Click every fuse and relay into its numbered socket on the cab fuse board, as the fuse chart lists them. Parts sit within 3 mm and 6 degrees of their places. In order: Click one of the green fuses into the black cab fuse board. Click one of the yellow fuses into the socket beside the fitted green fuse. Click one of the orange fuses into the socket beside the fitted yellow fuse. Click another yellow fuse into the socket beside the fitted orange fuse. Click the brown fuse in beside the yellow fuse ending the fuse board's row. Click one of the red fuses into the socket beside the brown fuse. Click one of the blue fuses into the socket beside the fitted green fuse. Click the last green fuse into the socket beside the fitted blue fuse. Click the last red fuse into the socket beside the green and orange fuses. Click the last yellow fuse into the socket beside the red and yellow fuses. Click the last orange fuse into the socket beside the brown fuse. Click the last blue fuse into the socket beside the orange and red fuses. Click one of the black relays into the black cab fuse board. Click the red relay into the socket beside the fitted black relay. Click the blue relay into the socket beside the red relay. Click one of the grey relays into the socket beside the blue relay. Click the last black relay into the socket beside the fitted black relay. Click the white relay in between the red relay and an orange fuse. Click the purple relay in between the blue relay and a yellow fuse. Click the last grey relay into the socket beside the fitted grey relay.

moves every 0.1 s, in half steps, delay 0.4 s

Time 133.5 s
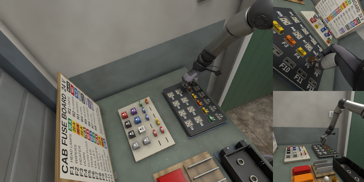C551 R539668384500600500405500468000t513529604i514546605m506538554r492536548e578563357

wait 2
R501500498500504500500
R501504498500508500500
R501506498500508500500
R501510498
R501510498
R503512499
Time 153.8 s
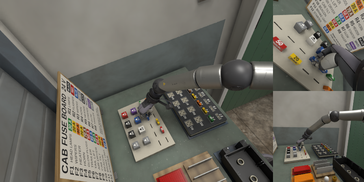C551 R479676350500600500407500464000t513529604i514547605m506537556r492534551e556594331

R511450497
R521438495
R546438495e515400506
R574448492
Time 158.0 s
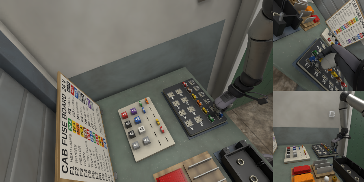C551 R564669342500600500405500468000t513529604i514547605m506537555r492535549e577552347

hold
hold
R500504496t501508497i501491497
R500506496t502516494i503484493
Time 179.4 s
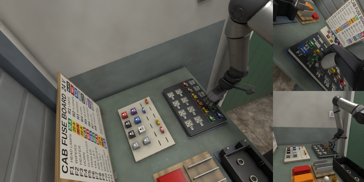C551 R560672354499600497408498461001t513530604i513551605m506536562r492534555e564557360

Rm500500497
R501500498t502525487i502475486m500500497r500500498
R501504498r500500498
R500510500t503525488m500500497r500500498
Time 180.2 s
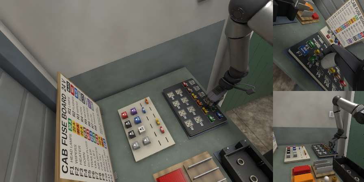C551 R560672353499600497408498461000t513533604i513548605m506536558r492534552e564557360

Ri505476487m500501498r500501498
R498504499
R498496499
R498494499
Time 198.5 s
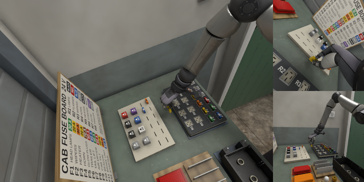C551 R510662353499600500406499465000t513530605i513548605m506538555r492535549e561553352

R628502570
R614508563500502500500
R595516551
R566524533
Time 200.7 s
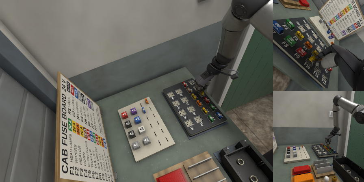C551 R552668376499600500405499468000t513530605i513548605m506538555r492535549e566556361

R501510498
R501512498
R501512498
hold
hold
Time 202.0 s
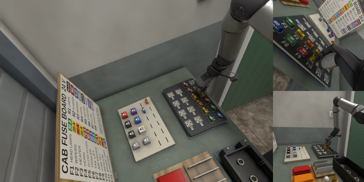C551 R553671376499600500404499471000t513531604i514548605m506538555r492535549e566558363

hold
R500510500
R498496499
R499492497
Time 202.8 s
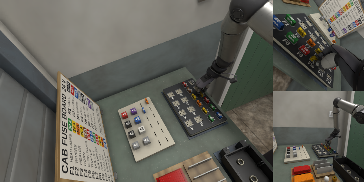C551 R553673376499600500404499471000t512532604i513548605m506538553r492536547e566560364

R499496497t501512495i502487495
Rt500501500i500499500
R499488497t500499500i500502500
R498476499t500498500i500503500
R494468499t500497499i499504499e502474483
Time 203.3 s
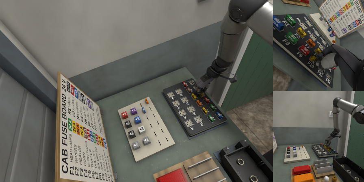C551 R553673376499600500404499471000t512532604i513548605m506538553r492536547e566560364

R483464498t500495500i499505500m500500502r500499502
R461470497m500499504r500499504
R433478498500498500500r500498505
R403486498m499499506r500499505
R381492498500496500500r500499504
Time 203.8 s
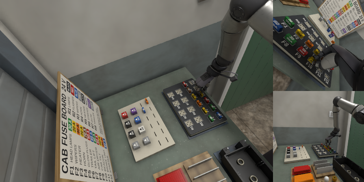C551 R552670376499600500404499471003t512529604i513551605m506538553r492536547e566557362

R366496497500496500500m500500504r500500503e475514487
R360498496m500500502e471522487
R357498496500496500500e465530486
R356496498m500501501e458540482
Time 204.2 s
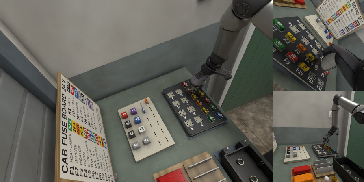C551 R544667376499600500405499470008t512525604i513555605m506536558r492534552e565554359

R354496497502496501500e451548476
R354496497
R359498497502496501500
R366498497
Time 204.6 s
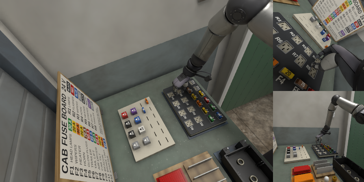C551 R522666376500600500405500468009t512524604i512555606m505536561r492534555e560557356

R382504496499498502500
R401508495499498502500
R431514497
R458516498
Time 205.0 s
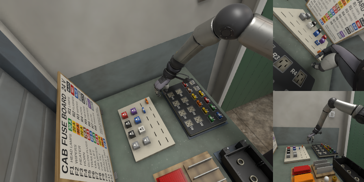C551 R499666376500600500406501466009t512524604i512555606m506537562r492534555e552565351

R479514498
R492508498
hold
hold
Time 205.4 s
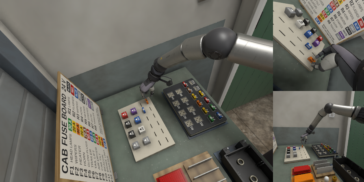C551 R482667376501600500406500465009t512524604i512555606m506537562r492534555e546578347

hold
hold
hold
R503498499
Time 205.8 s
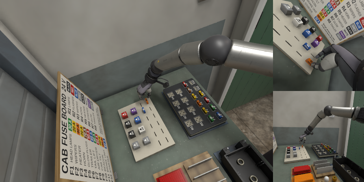C551 R479669375500600500406500465009t512524604i512555606m506537562r492534555e545582347

R504498500
hold
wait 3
R501508498
R503518499
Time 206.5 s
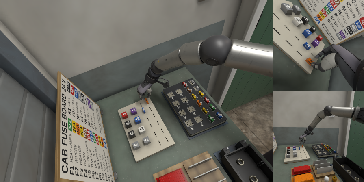C551 R479670376500600500406500465009t512524604i512555606m506537562r492534555e545582347

R503528499
R503528499t501504500i501495500
R501524498t501505500i501494500
R501516498i501494500
R501510498t500504500i500494500
Rt500504500i501494500
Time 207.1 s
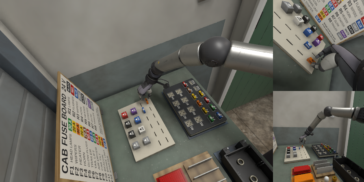C551 R480672376500600500406500465009t512524604i512555606m506537562r492534555e545584347

Rt500501500i500497499
Rt500505498i501493497m500500499r500500499
Rt500507497i501493496m500500497r500500497
Rt501509497i502492497
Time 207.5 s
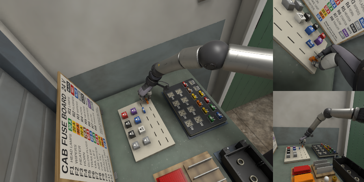C551 R479675376500600500406500465002t513529604i513549606m506537562r492534555e545587348

Ri501492498m500500497
Rm500500497r500500498
Rr500500498
hold
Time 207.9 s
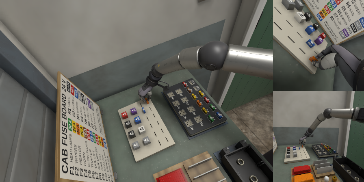C551 R479676376500600500406500465000t513529604i513547605m506537561r492534554e545587348

Rm500500497r500500498
hold
hold
R501492498r500501499
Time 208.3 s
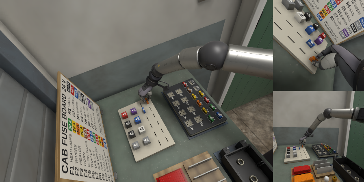C551 R479676376500600500406500465000t513530604i513547606m506537557r492534551e545587348

R503486499
R503476499
R504466497
R510452498e507456504
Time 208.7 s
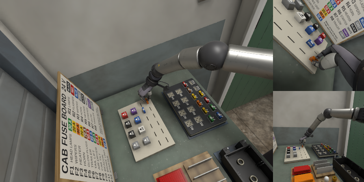C551 R479676376500600500406500465000t513530604i513547606m506537555r492534549e545587348

R520442501
R541440504
R568448509
R596464515
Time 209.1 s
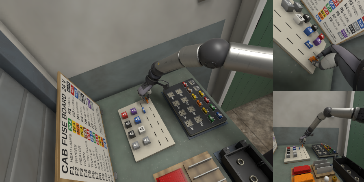C551 R480672376500600500406500465000t513530604i513547606m506537554r492535549e545585347

R619480518500502500500
R635492520e555434538
R639498520e558442540
R641498521499502497500e556452539
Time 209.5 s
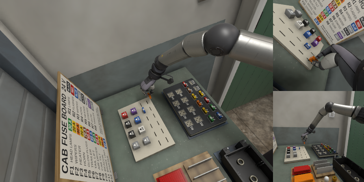C551 R486664377500600500406500465000t513530604i513547606m506537554r492535549e547574348

R641500521
R642500519
R641500521500502500500
R636500520
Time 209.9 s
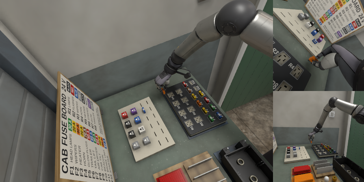C551 R506662381499600500406499466000t513530604i513547606m506537554r492535549e555562353

R630504519500502500500
R611512516e527502526
R591520512
R562524508
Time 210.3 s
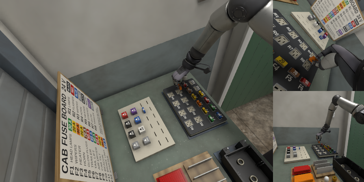C551 R528662384500600500406500467000t513530604i513547606m506537554r492535549e563556358

R537526504
R516520500
R507514499
R503508499
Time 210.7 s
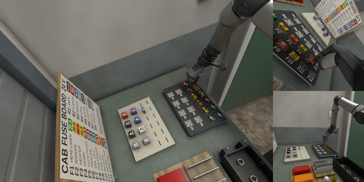C551 R544664387499600500405499467000t513530604i513547606m506537554r492535549e568556362

R501504498500502500500
hold
Rt501507498i502491496r500501499
hold
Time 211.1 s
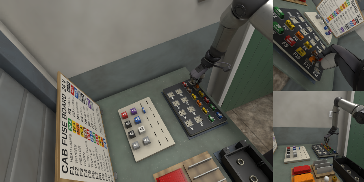C551 R549668388500600500406500467000t513530604i513547606m506537554r492535549e569558365

hold
hold
hold
hold
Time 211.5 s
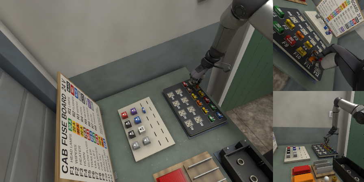C551 R549668388500600500405500468000t513530604i514547606m506537554r492535548e569559365

R499498497
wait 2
R498502499500504500500
R498504499500508500500e492506498
R498508499e488510498
R499510497e486512497
R499512497
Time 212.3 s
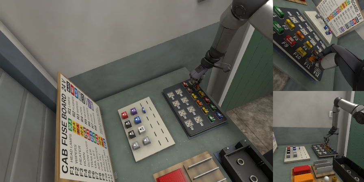C551 R549668388500600500405500468000t513530604i514547605m506537554r492536548e569559365

R501512498
hold
Ri500492498
hold
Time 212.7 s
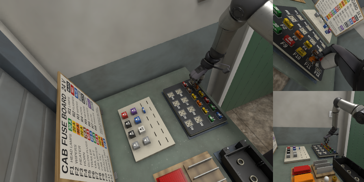C551 R548669388500600500404500471000t513530604i514547605m506537554r492536548e567560365

hold
hold
Rt502510497i502491496
Rt502515495i503486494
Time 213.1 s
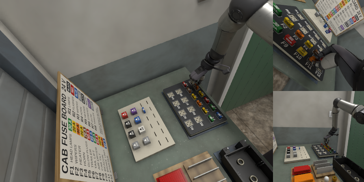C551 R549670387499600500404499471000t513529604i514546605m506537554r492536548e567561365

R500506500m500501499
hold
R500506500i500485494r500500499
R501508498
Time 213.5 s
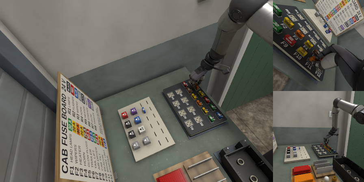C551 R548670387499600500404499471000t513530604i514546605m506537554r492536548e567561365

hold
hold
hold
R502498501t502513496i502487495m500500499
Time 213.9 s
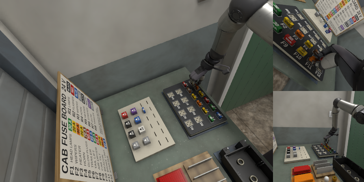C551 R548671387499600500404499471000t513530604i514546605m506538554r492536547e567561365

R502490501t502512496i502489495
R500488500t502511497i502490496
Rt502510497
Ri502491497
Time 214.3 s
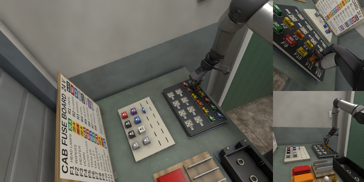C551 R548671387499600500404499471000t513530604i514546606m506538553r492536547e567561365

Rt501509497i501491497
hold
R500498500i501491497
Rt501508498m500500501
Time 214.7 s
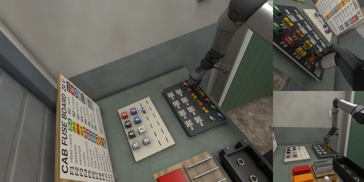C551 R548670388500600500404500471000t513530605i514546605m506538553r492536547e567560364

Rr500500501
hold
Ri501492497
hold
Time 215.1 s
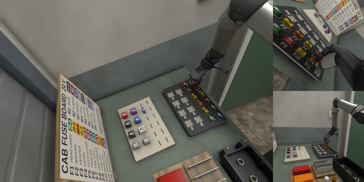C551 R548669388500600500404500471000t513530604i514547606m506538553r492536547e566560364

R499500497500498500500
R500502496500496500500
R500504496
R500508496
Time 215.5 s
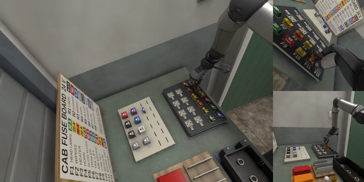C551 R549669388500600500404500471000t513530605i514547606m506538553r492536548e566560364

R501510498
R501512498
R501510498
hold
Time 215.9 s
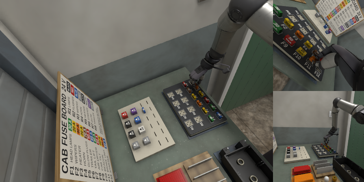C551 R548670387500600500405500470000t513530605i514547606m506538554r492536548e566560364

hold
hold
hold
R501498498
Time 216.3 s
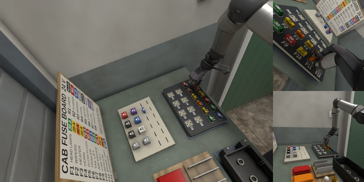C551 R548671387499600500405499470000t513530605i514546605m506538554r492536548e566561365

R501490498
R501490498
R501490498
hold
hold
